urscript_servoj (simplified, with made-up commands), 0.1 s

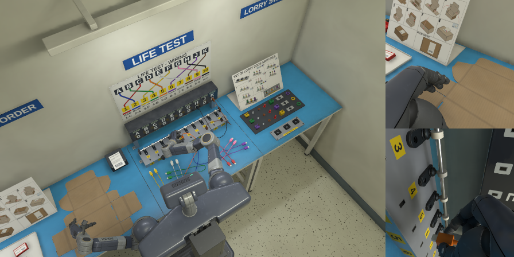R joints 20 82 -117 68 31 -82 52, 626 -270 104, -2 -79 -61, 100 -2 -1, 4, tips 15 33 124, 16 60 125, 6 45 62, -10 43 56, -22 42 51. L joints 49 24 19 103 35 -94 8, 408 500 179, 49 -42 -77, -65 -76 0, 96, tips 15 12 123, 21 -106 124, 4 -106 125, -13 -107 122, -28 -104 102. Torso joints 599. Base. Camera -353 154 1855, 48 -25 -84, -53 -85 -5
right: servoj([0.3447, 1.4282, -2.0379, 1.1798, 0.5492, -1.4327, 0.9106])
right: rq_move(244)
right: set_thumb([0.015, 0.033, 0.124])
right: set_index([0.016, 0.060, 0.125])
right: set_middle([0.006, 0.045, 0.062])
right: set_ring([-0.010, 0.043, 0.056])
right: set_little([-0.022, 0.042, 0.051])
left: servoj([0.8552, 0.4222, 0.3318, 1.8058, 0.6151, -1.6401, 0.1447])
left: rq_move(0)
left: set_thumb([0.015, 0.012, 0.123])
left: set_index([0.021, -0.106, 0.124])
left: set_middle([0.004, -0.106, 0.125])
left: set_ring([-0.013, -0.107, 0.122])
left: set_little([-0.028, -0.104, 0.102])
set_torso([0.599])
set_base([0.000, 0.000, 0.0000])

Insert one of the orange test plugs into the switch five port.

right: servoj([0.3355, 1.3875, -2.0472, 1.1453, 0.5169, -1.4011, 0.9337])
right: rq_move(255)
right: set_thumb([0.016, 0.049, 0.119])
right: set_index([0.018, 0.044, 0.120])
right: set_middle([0.006, 0.045, 0.063])
right: set_little([-0.021, 0.041, 0.051])
left: servoj([0.8556, 0.4230, 0.3318, 1.8063, 0.6155, -1.6407, 0.1449])
set_base([0.000, 0.000, 0.0002])
